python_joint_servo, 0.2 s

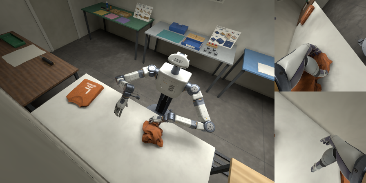R joints 72 43 -47 107 -126 100 -134, 588 -213 238, 0 0 -100, 100 0 0, 96, tips 15 -12 123, 21 106 124, 4 106 125, -13 107 122, -28 104 102. L joints 57 48 -73 125 68 -55 -13, 415 54 25, 14 -2 -99, -12 99 -4, 72, tips 15 -4 124, 21 -90 126, 4 -90 125, -12 -91 121, -28 -92 108. Torso joints 624. Base. Camera 1016 132 1183, -56 -30 -77, -54 84 7
right.servo_j([1.263, 0.743, -0.814, 1.859, -2.195, 1.739, -2.344])
right.gripper.move(0.096)
right.move_thumb(0.015, -0.012, 0.123)
right.move_index(0.021, 0.106, 0.124)
right.move_middle(0.004, 0.106, 0.125)
right.move_ring(-0.013, 0.107, 0.122)
right.move_little(-0.028, 0.104, 0.102)
left.servo_j([0.990, 0.830, -1.278, 2.173, 1.178, -0.964, -0.223])
left.gripper.move(0.072)
left.move_thumb(0.015, -0.004, 0.124)
left.move_index(0.021, -0.090, 0.126)
left.move_middle(0.004, -0.090, 0.125)
left.move_ring(-0.012, -0.091, 0.121)
left.move_little(-0.028, -0.092, 0.108)
torso.move(0.624)
base.move(0.000, 0.000, 0.000)

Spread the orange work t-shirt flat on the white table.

left.servo_j([0.974, 0.829, -1.286, 2.165, 1.161, -0.950, -0.229])
left.move_thumb(0.014, -0.003, 0.124)
